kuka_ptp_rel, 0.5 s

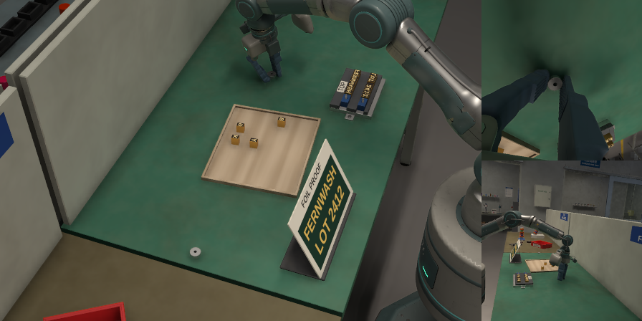R joints 42 55 57 -13 73 -157, 518 -504 15, -21 -10 -97, -84 -48 23, 22. Torso joints 39. Base. Camera 547 1064 1225, 3 -71 -70, -100 -2 -3

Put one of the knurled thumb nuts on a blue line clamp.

PTP_REL {A1 0.33, A2 -7.96, A3 8.09, A4 -0.17, A5 -0.31, A6 -1.42}
GRIP(14.7)
